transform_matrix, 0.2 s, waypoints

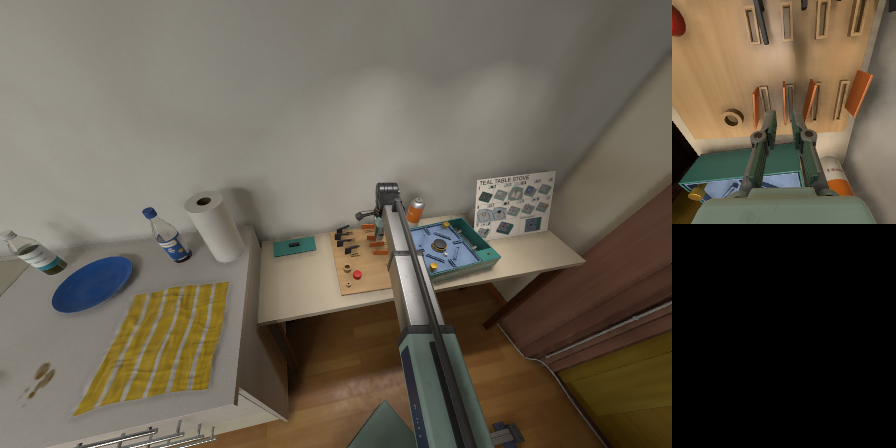R 582 588 84, 0 -1 -100, 58 82 0, 20. Base. Camera 10 230 789, 48 53 -70, 74 -67 0
matrix: -0.818 0.575 0.001 0.582 0.575 0.818 -0.006 0.588 -0.004 -0.004 -1.000 0.084; gripper: 0.020
base: 0.000 0.000 0.000

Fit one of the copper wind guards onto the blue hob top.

matrix: -0.812 0.584 0.008 0.582 0.584 0.812 0.002 0.588 -0.005 0.007 -1.000 0.043
base: -0.001 0.000 0.000
